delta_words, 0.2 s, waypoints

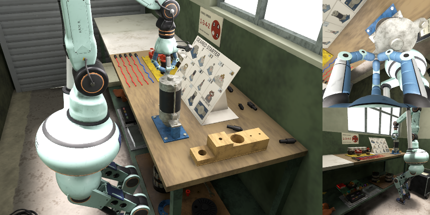R 21 484 1001, 0 100 0, -78 0 -63, 8, tips 0 -12 132, 10 6 132, -10 6 132. Base. Camera 1509, 0 55 84, 100 0 0

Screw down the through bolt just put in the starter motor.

R up 8 ccw 18 open 5t500498500i502501500m498501500 B500500500
